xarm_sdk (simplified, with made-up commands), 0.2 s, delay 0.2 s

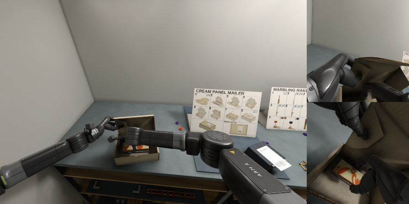R 498 108 61, 0 0 -100, 99 12 0, 61, tips 15 9 124, 24 84 125, 6 85 126, -10 41 65, -21 39 59. L 548 180 165, 30 -83 -47, -95 -23 -20, 3, tips 15 -38 122, 23 -56 124, 6 -56 124, -10 -43 56, -22 -42 51. Base. Head 0 35. Camera 80 3 650, 82 0 -57, 0 -100 0
right.set_servo_cartesian([498.1, 108.4, 60.7, 179.8, 0.1, 96.8])
right.set_gripper_position(542)
right.move_thumb(15.2, 8.6, 124.3)
right.move_index(24.1, 84.4, 125.3)
right.move_middle(6.1, 85.2, 125.5)
right.move_ring(-9.8, 41.1, 65.0)
right.move_little(-21.0, 38.8, 58.8)
left.set_servo_cartesian([547.6, 180.2, 164.5, -156.9, -59.2, -96.4])
left.set_gripper_position(25)
left.move_thumb(15.1, -38.4, 122.2)
left.move_index(22.8, -56.3, 124.3)
left.move_middle(6.0, -56.1, 123.7)
left.move_ring(-10.2, -42.8, 56.2)
left.move_little(-22.2, -42.0, 51.4)
base.move(0.0, 0.0, 0.0)
head.move(0.0, 34.9)

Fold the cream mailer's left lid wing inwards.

right.set_servo_cartesian([435.8, 91.2, 120.1, 179.3, 0.1, 96.8])
right.set_gripper_position(537)
right.move_thumb(15.3, 8.3, 124.3)
right.move_index(24.1, 84.3, 125.4)
right.move_middle(5.9, 84.4, 125.7)
right.move_ring(-9.8, 40.1, 65.9)
right.move_little(-20.9, 38.8, 59.2)
left.set_servo_cartesian([547.3, 179.0, 160.0, -157.3, -59.0, -95.9])
left.set_gripper_position(0)
left.move_thumb(14.5, -52.7, 116.9)
left.move_index(21.1, -46.5, 120.4)
left.move_middle(5.4, -47.0, 119.5)
left.move_ring(-10.3, -43.0, 56.0)
left.move_little(-21.7, -41.3, 52.2)
